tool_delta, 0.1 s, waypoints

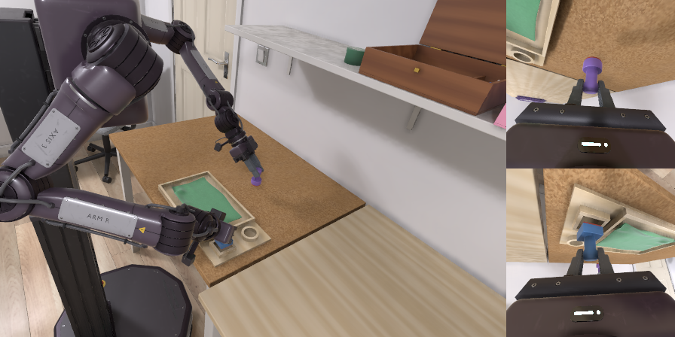R -9 624 628, 32 69 65, -90 2 43, 26. L 86 596 898, 60 75 -28, 40 2 92, 26. Base. Camera 709, 6 54 84, 99 -11 0

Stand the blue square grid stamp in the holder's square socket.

R503501505500500500474 L500500500500500499474 B500500500
